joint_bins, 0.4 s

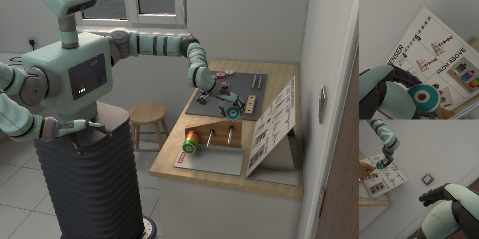R joints 9 138 -30 127 -113 -39 -121, 398 -304 339, 35 36 -87, 61 61 50, 81, tips 13 -10 103, 18 89 104, 3 90 105. L joints 80 48 -71 92 80 -116 124, 594 212 225, 4 21 -98, -87 -48 -14, 51, tips 14 -13 105, 17 -77 107, 4 -76 105. Torso joints 290. Base. Camera 1037 -849 875, -47 73 -51, 86 52 -5

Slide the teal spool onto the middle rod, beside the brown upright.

128 128 128 128 128 128 128 255 128 128 128 128 128 128 128 128 128 140 88 106 106 155 83 134 113 128 128 128 128 128 128 128 128 128 128 128 128 128
